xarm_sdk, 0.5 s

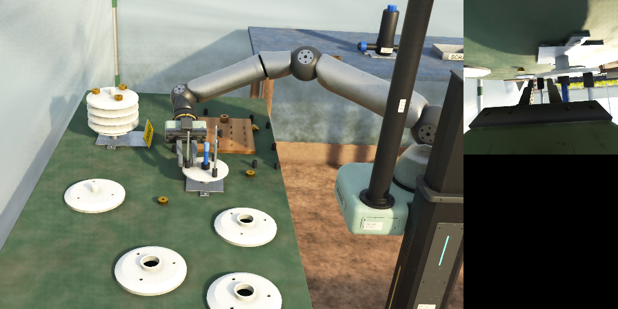R 45 638 62, -88 -9 -47, 11 -99 -1, 26. Base. Camera -1235 608 774, 88 -6 -47, -3 -100 6
arm.set_servo_cartesian([45.4, 638.1, 62.0, -179.4, 62.0, 6.7])
arm.set_gripper_position(198)
base.move(0.0, 0.0, 0.0)

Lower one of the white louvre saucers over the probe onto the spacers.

arm.set_servo_cartesian([45.5, 638.3, 115.7, -179.4, 62.0, 6.7])
base.move(-0.1, 0.0, 0.0)
